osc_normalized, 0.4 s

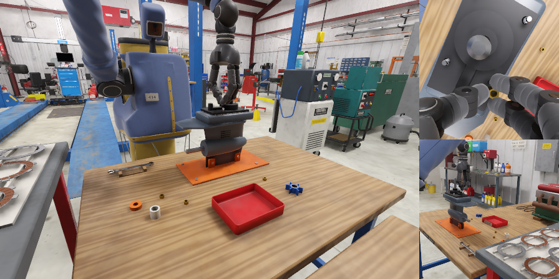R 622 87 292, 0 0 -100, 92 39 0, 0, tips 0 -11 177, 15 11 178, -15 9 178. Camera 1212 -310 384, -81 48 -33, 50 87 2

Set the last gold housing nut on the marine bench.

[-0.001, 0.000, 0.011, 0.000, 0.000, 0.000, 1.00, 0.000, 0.000, 0.000, 0.000, 0.007, 0.001, 0.000, 0.006, 0.000]
